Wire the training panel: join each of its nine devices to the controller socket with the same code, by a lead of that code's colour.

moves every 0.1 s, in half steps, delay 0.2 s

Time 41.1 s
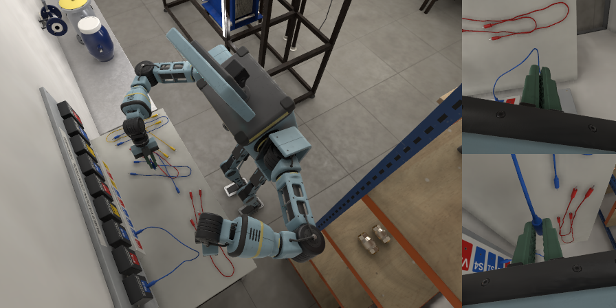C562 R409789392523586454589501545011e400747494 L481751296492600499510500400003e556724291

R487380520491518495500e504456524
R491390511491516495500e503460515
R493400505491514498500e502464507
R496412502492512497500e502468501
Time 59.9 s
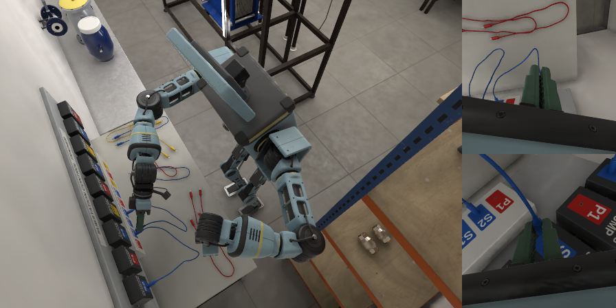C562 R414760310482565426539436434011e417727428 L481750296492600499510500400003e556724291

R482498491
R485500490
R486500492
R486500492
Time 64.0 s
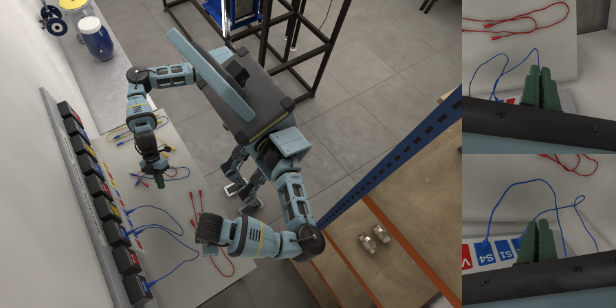C562 R426779360519580443593466483003e399732467 L481751296492600499510500400003e556724291

R454580571495426522500e505588542
R441582558494428521500e513598526
R425576543491432518500e518582504
R417576531490436515500e516562480
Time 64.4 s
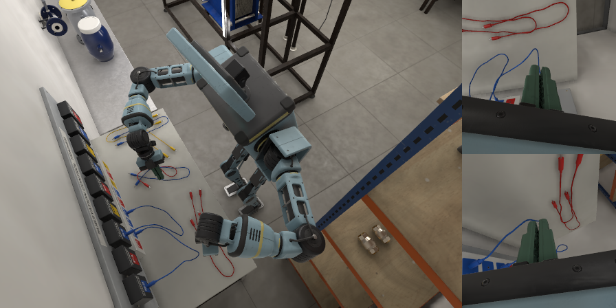C562 R420793375531583455594481529003e399747479 L481751296492600499510500400003e556724291

R415572517493444512500
R414566508493450509521
R419560502495462506500
R426556497496480505500
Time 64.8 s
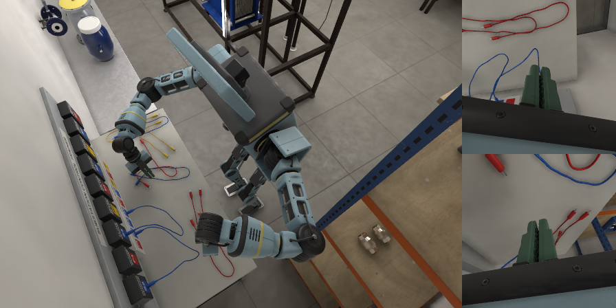C562 R402811384542585468567494574003e402760476 L481751296492600499510500400003e556724291

R440546496496492505500
R461534497
R480518497
R491506498
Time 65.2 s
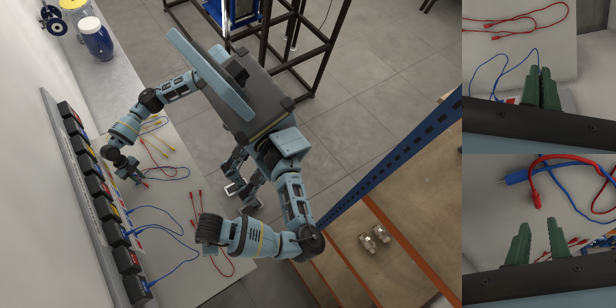C562 R388822385546585473553498585024e405763462 L481751295492600499510500400003e556724291

R497500498500500503500
hold
R500500500
R504504501
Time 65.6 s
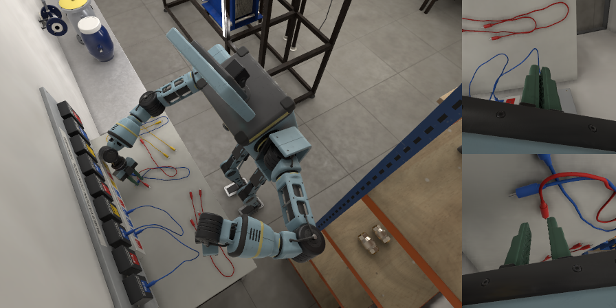C562 R384826385545585473552499585024e406764460 L481750296492600499510500400003e556724291

R511512499500502500500
R519522495500504500500
R525530494500504500500
R527534496500504500500
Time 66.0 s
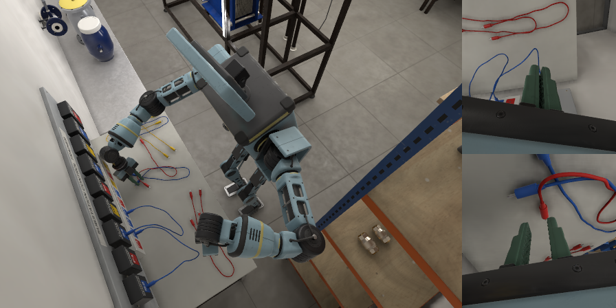C562 R385826385544586473553499585024e406764461 L481751296492600499510500400003e556724291

R521536496
R512532497
R504522498
R500512500
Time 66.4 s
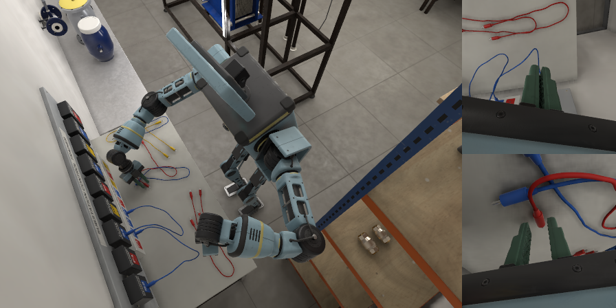C562 R390833384543586472555499583024e407769462 L481751296492600499510500400003e556724291

R500508500
R500508500500500500476
hold
hold
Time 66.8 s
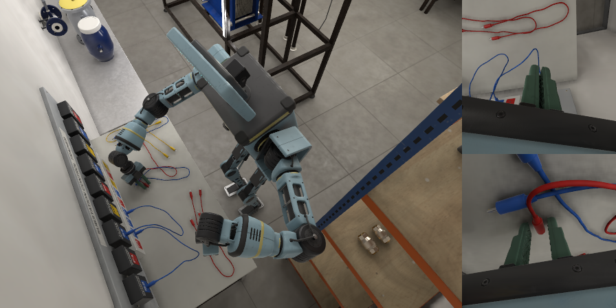C562 R391836383544585472555500583024e408770461 L481750296492600499510500400003e556724291

hold
hold
hold
R503494500
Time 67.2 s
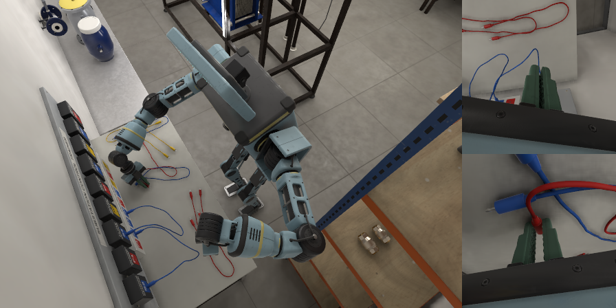C562 R391836383544585472555500583011e408770461 L481751296492600499510500400003e556724291

R504476501e488484518
R503438502499504502500e480470535
R507408508500510500500e476462550
R510384513500520500500e475454564
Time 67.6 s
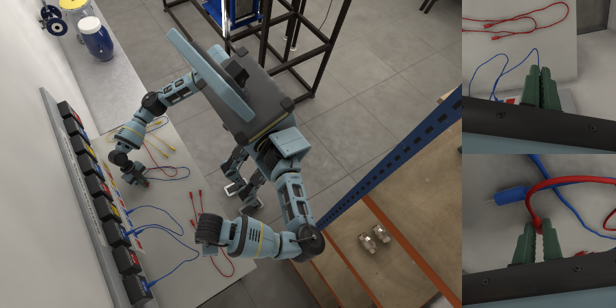C562 R391834383543585472555500583011e407769463 L481751295492600499510500400003e556724291

R515378520500526500500e476450573
R516370525500530500500e479446575
R521372532501530498500e485448570
R519368528500530497500e490446561
